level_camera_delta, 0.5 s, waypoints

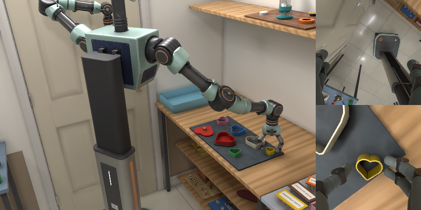R 514 992 1465, 1 100 0, 96 -1 -27, 52, tips 0 -35 145, 12 34 146, -12 34 146. L -316 528 1937, 0 100 0, 82 0 -57, 126, tips 0 75 145, 12 -74 147, -12 -74 147. Base. Camera 1852, -3 43 90, 100 8 0

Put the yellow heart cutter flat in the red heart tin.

R500500500500500500477t500512500i500488500m500488500 L500500499500500500500 B500500500
